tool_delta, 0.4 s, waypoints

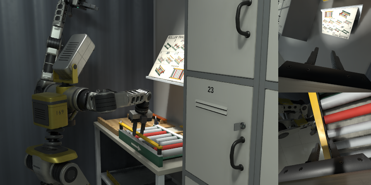R -9 455 1507, -14 97 20, 90 4 43, 32. L -261 -207 1879, 93 28 -24, 21 13 97, 41. Camera 551, 0 16 99, 100 1 0

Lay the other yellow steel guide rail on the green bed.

R503499488500501500500 L500500500500500500500
